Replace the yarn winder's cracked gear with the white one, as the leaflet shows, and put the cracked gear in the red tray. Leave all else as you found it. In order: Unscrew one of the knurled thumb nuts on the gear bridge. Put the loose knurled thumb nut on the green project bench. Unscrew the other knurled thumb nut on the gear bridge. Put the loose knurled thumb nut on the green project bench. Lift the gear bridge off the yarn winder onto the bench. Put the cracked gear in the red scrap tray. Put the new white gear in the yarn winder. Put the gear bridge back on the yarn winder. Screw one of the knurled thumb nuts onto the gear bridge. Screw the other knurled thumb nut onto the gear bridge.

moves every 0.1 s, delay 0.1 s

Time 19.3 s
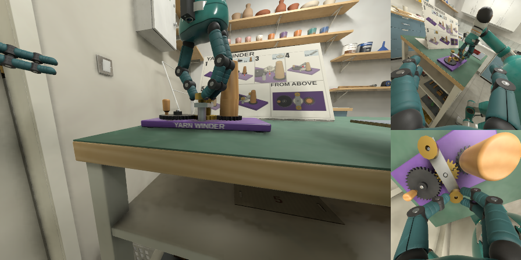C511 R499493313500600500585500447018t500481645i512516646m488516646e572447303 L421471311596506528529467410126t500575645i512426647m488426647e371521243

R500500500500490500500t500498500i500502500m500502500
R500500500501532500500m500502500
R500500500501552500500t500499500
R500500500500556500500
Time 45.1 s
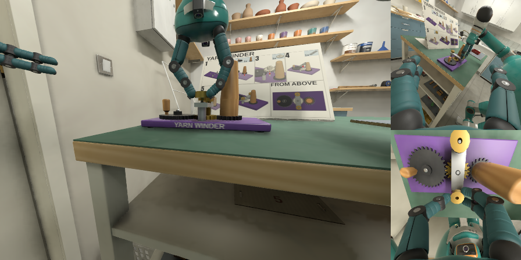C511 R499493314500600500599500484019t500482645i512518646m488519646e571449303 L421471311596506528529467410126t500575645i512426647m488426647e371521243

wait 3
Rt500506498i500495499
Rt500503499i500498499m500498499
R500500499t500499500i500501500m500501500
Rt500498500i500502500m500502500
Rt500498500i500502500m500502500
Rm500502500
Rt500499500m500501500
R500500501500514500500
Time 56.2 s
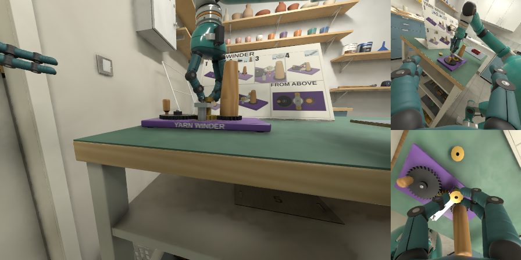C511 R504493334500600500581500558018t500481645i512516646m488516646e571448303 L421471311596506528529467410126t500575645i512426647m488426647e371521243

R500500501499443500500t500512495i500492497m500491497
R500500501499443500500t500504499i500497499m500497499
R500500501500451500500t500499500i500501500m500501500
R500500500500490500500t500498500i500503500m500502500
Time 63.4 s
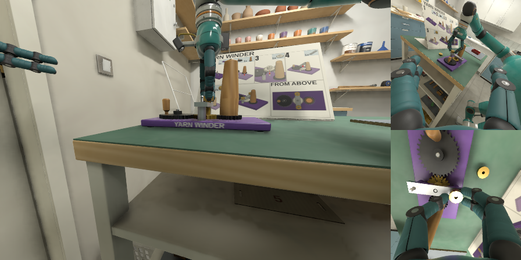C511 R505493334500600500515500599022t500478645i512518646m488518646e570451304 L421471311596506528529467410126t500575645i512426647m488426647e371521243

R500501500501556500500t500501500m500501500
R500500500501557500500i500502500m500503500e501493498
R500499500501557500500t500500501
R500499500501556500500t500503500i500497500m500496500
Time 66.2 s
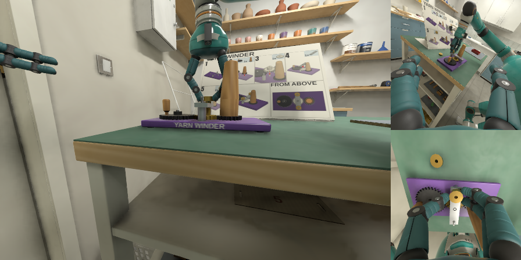C511 R504493334500600500598500480021t500480646i512517647m488517647e571446303 L421471311596506528529467410126t500575645i512426647m488426647e371521243

R500500500499448500500t500509496i500494497m500494497
R500500500499444500500t500510496i500493498m500493498e500504501
R500500500500443500500t500510497i500493498
R500500500500443500500
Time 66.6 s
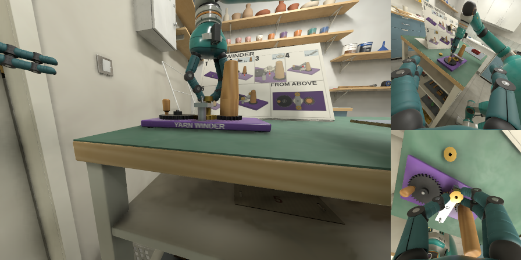C511 R504493334500600500592500540018t500481645i512517646m488516646e570448303 L421471311596506528529467410126t500575645i512426647m488426647e371521243

R500500500499444500500m500493498
R500500501499444500500t500507498i500495499m500495499
R500500501499443500500t500502499i500498499m500498499
R500500500499447500500t500499500i500501500m500501500
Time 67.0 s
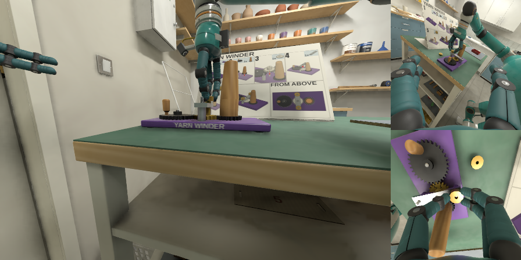C511 R505493334500600500521500598018t500481645i512516646m488516646e570451304 L421471311596506528529467410126t500575645i512426647m488426647e371521243

R500500500500467500500t500498500i500503500m500503500
R500500500500488500500
hold
hold
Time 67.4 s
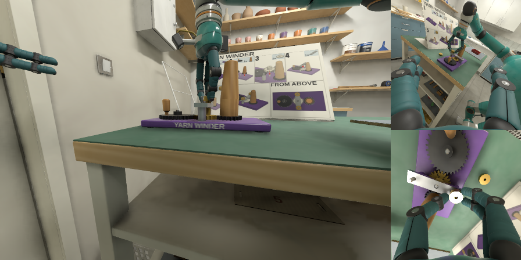C511 R505493334500600500481500598023t500478645i512519646m488518646e570452304 L421471311596506528529467410126t500575645i512426647m488426647e371521243

hold
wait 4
R500500500500523500500e502485496
R500500500501546500500
R500499501501555500500i500501500m500502500e501486496
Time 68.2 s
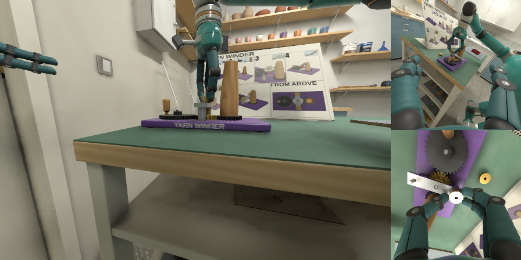C511 R504493334500600500494500600023t500478645i512519646m488519646e570450304 L421471311596506528529467410126t500575645i512426647m488426647e371521243

R500501500501557500500
R500500500501557500500
R500500500501556501500
R500500500501556501500i500501500
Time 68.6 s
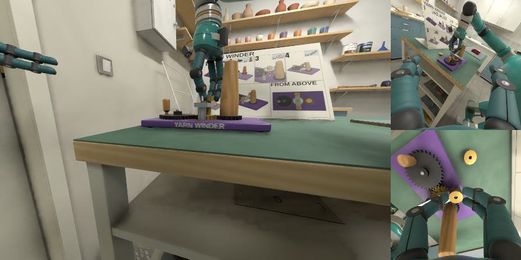C511 R505493334501600500570500572025t500478645i512520646m488520646e571445303 L421471311596506528529467410126t500575645i512426647m488426647e371521243

R501500500500556500500t500504500i500497501m500496500
R500500500500557500500t500505500e499490497
R500500500501549500500t500500499i500496500m500496500
R501500500500509500500t500502499i500499499m500499500
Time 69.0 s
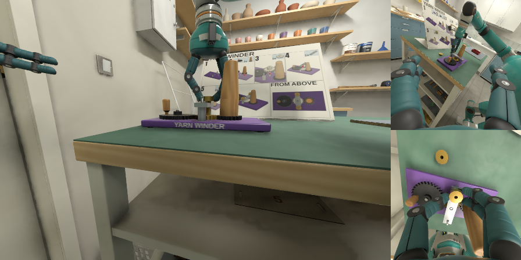C511 R504493334500600500599500487021t500480646i512518647m488518647e571442301 L421471311596506528529467410126t500575645i512426647m488426647e371521243

R501500501499468500500t500507498i500497499m500497499
R500500501499448500500t500511497i500495498m500495498
R500500499500444500500i500495498
R501500499500444500500t500510496i500494498m500494498
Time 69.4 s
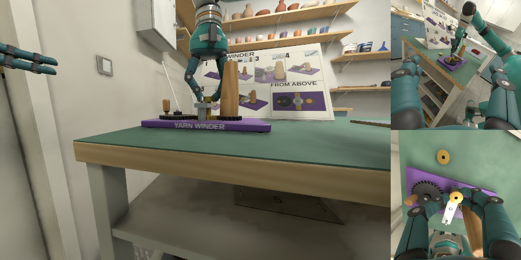C511 R504493334500600500598500521019t500481645i512517646m488517646e571444302 L421471311596506528529467410126t500575645i512426647m488426647e371521243

R501500500499443500500e500504501
R501500500499444499500t500511496i500493498m500492497
R501500500500444500500t500508497i500495498m500494498
R501500501500444500500t500503499i500498499m500498499
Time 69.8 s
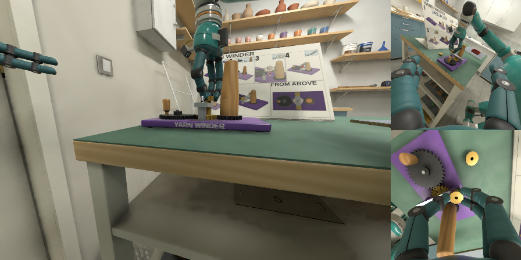C511 R504493334500600500541500591018t500481645i512516646m488517646e571447303 L421471311596506528529467410126t500575645i512426647m488426647e371521243

R501500501499450500500t500499500i500501500m500501500
R500500501500489500500t500498500i500503500m500503500
R500500500500532500500t500498500i500503500m500503500
R500500500500553500500e499491498
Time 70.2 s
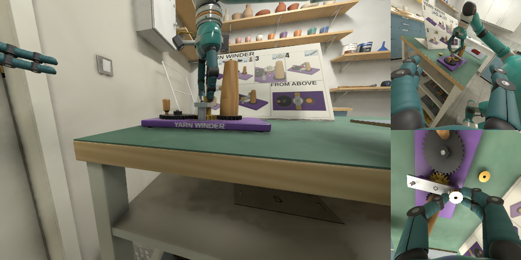C511 R505493335500600500505500600022t500478645i512518646m488518646e571448303 L421471311596506528529467410126t500575645i512426647m488426647e371521243

R500500500501556500500
R500499500501556500500
R500500500501556500500
R500500500501557500500
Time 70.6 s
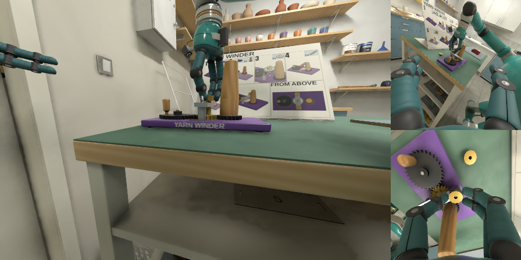C511 R505493334500600500577500564025t500478645i512519646m488520646e571445303 L421471311596506528529467410126t500575645i512426647m488426647e371521243

R500500500500556500500t500504500i500498501m500497501e500491497
R500500500500556500500t500505500i500497501
R500500500501549500500t500501500i500496501m500496501
R501500500500510500500t500502499i500500499m500499499
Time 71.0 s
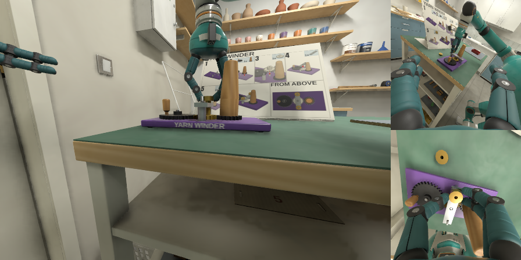C511 R504493334500600500600500496021t500480646i512518647m488518647e571442302 L421471311596506528529467410126t500575645i512426647m488426647e371521243

R501500500500468500500t500506497i500498498m500497498
R500500500500448500500t500511496i500495497m500495497
R500500500499444500500t500511496i500494498m500495498
R500500500499443500500m500495498e499505502
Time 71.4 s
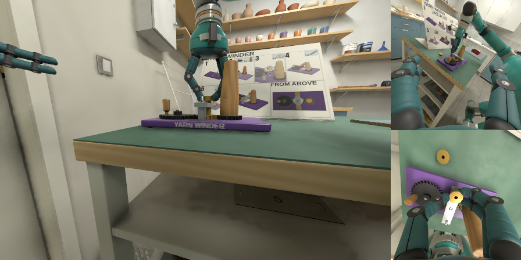C511 R505493334500600500598500520019t500480645i512517645m488516646e571444302 L421471311596506528529467410126t500575645i512426647m488426647e371521243

R501500500499444500500
R501499500500444500500
R500500500500443500500t500508498i500496499m500496499
R500500500499443500500t500503500i500499500m500499500
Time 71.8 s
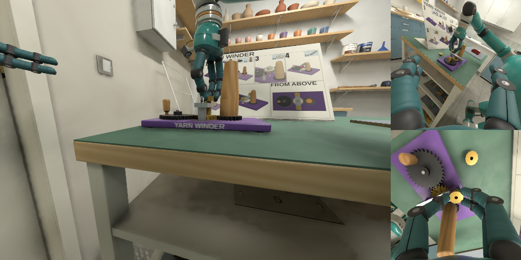C511 R505493334500600500541500591018t500481645i512516645m488516646e571448303 L421471311596506528529467410126t500575645i512426647m488426647e371521243

R500500501499451500500t500499500i500501500m500501500
R500500501500489500500t500498500i500502500m500502500
R500500500501532500500t500499499e500492498
R500500500501552500500
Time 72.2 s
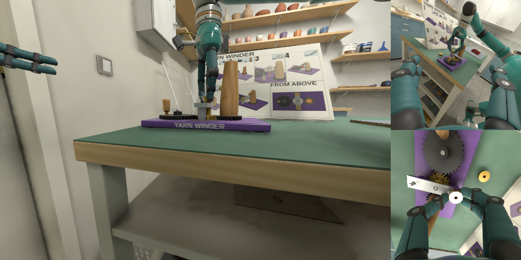C511 R505493334500600500497500600021t500479646i512517646m488517646e571449304 L421471311596506528529467410126t500575645i512426647m488426647e371521243

R500500500500556500500
R500500500500557500500
R500500500501556500500
R500500500501556500500
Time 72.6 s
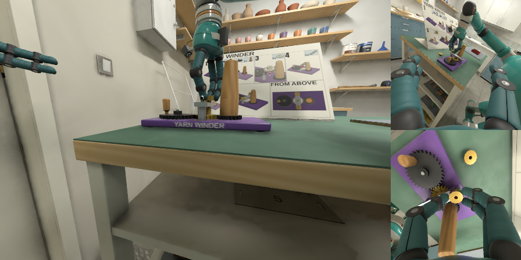C511 R505493334500600500577500564023t500478645i512518646m488518646e571445303 L421471311596506528529467410126t500575645i512426647m488426647e371521243

R500500500501557500500t500503501i500498501m500497501e502490496
R500500500501556500500t500504501i500497501
R500499500501548500500t500499500i500500501m500500501
R501500500500510500500t500503498i500499499m500498499
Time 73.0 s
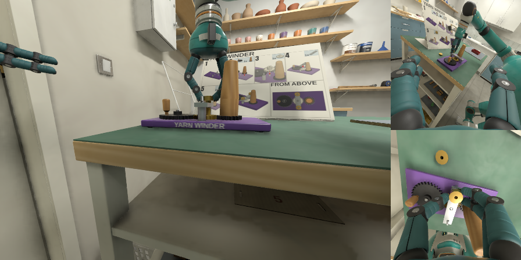C511 R504493334500600500600500496021t500480646i512517647m488517647e571442302 L421471311596506528529467410126t500575645i512426647m488426647e371521243

R501500500499468500500t500507497i500496498m500495497
R500500500499448500500t500511496i500494497m500493497
R500500500499444500500
R500500500500444500500t500510497i500494498m500494498e501504501
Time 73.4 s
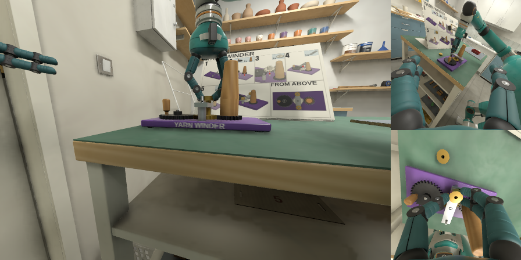C511 R505493334500600500598500521018t500480645i512516646m488516646e571444302 L421471311596506528529467410126t500575645i512426647m488426647e371521243

R500500500500443500500
R500500500499444500500
R500500500499444500500t500507498i500495499m500495499
R500500500499443500500t500502499i500498499m500498499
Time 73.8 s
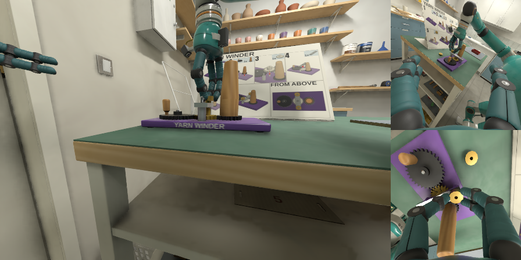C511 R504493334500600500551500586018t500481645i512516645m488516646e571446303 L421471311596506528529467410126t500575645i512426647m488426647e371521243

R500500500500447500500t500499500i500501500m500501500
R500500501500466500500t500498500i500502500m500502500
R500500500i500502500m500502500
hold
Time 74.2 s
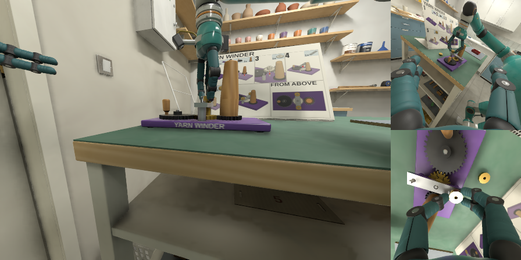C511 R505493334500600500483500598021t500479645i512517646m488517646e571449304 L421471311596506528529467410126t500575645i512426647m488426647e371521243

hold
R500500500500523500500e499494499
R500500500500546500500
R500500500500555500500
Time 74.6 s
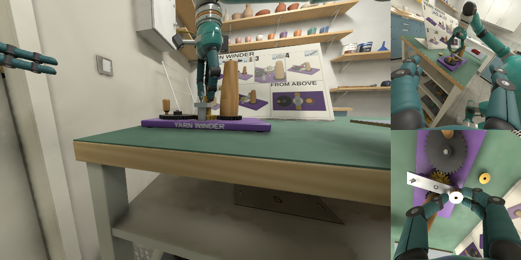C511 R505493334500600500494500600023t500478645i512519646m488518646e571449303 L421471311596506528529467410126t500575645i512426647m488426647e371521243

R500500500501557500500
R500500501501557500500i500501500m500502500
R500500500501556500500e501491497
R500500500501556500500
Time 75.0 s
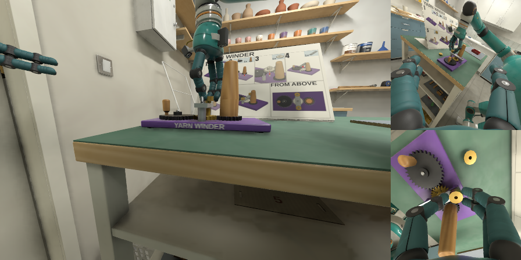C511 R504493334500600500577500564024t500478645i512519646m488519646e571445303 L421471311596506528529467410126t500575645i512426647m488426647e371521243

R500499500501556500500t500504500i500498501m500497500
R500500500500557501500i500497501
R501500500500549501500t500502500m500496500
R501500501500510500500i500499500m500501500
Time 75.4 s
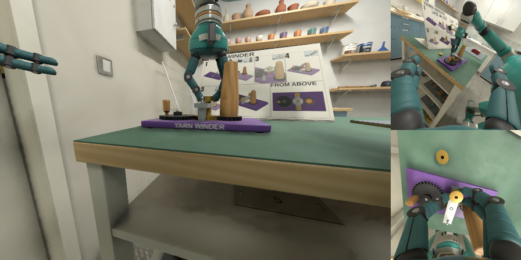C511 R504493334500600500600500497021t500480645i512518647m488518646e571443302 L421472311596506528529467410126t500575645i512426647m488426647e371521243

R500500500500468499500t500506498i500497499m500498499e499500500
R500500500500448500500t500510496i500495497m500495498
R500500500499444500500t500511496i500494497m500494498
R501500500499443500500m500494498
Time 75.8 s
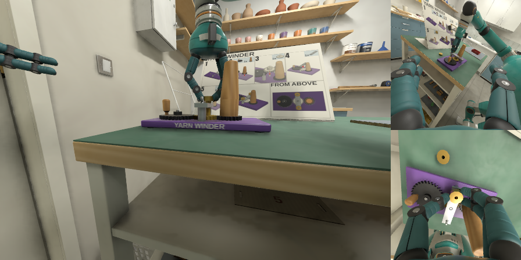C511 R504493334500600500595500530019t500481645i512517646m488517646e571444302 L421471311596506528529467410126t500575645i512426647m488426647e371521243

R501500500500443500500
R501500500500443500500
R501500500499444500500t500507498i500496499m500496499
R500500501499444500500t500502500i500499500m500499500e499503501
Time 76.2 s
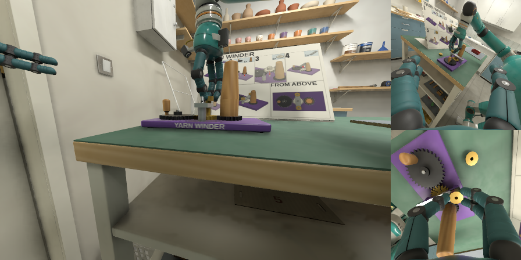C511 R504493334500600500550500587018t500481645i512516646m488517646e571447303 L421471311596506528529467410126t500575645i512426647m488426647e371521243

R500500501500452500500t500499500i500501500m500501500
R500500500500490500500t500498500i500502500m500502500
R500500500500532500500i500502500m500502500
R500500500501552500500
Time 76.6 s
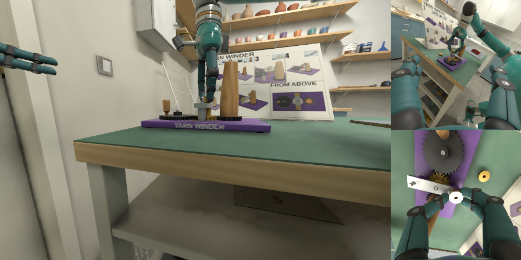C511 R505493334500600500497500600021t500479646i512518646m488518646e571448303 L421471311596506528529467410126t500575645i512426647m488426647e371521243

R500500500501556500500
R500500500501557500500
R500500500501557500500e500490497
R500500500500556500500
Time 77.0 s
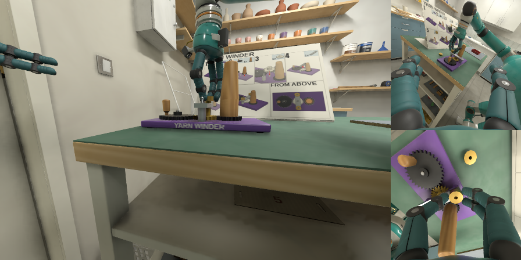C511 R505493334500600500570500571023t500478646i512519646m488519646e571447303 L421471311596506528529467410126t500575645i512426647m488426647e371521243

R500499500500556500500t500504500i500497501m500498501
R500500500501557500500t500505500m500497501
R501500501501549500500t500501500m500496501
R501500500500509500500t500503498i500499499m500499499
